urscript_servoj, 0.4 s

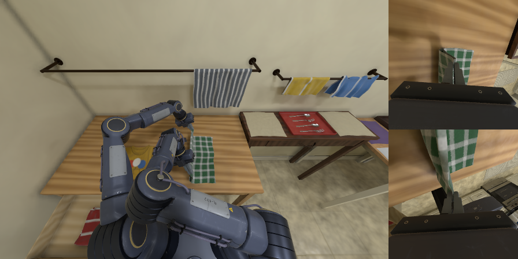R joints -77 86 -64 88 40 88 12, 331 22 944, -37 -39 -84, 0 -91 42, 2. L joints 12 72 47 61 -49 58 32, 636 21 942, 10 -41 -91, 0 -91 41, 3. Torso joints 587. Base. Head 0 49. Camera 52 1 1598, 66 0 -75, 0 -100 0
servoj([-1.3496, 1.4972, -1.1189, 1.5332, 0.6982, 1.5331, 0.2133]) # right
rq_move(249) # right
servoj([0.2095, 1.2484, 0.8186, 1.0694, -0.8546, 1.0174, 0.5648]) # left
rq_move(249) # left
set_torso([0.587])
set_base([0.000, 0.000, 0.0000])
set_head([0.0002, 0.8512])

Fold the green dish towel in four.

servoj([-1.3326, 1.5750, -1.0602, 1.4301, 0.7393, 1.5314, 0.3006]) # right
rq_move(255) # right
servoj([0.2843, 1.2797, 0.8088, 1.0832, -0.8501, 0.9781, 0.4945]) # left
rq_move(243) # left
set_base([0.000, 0.000, 0.0003])
set_head([-0.0019, 0.8506])
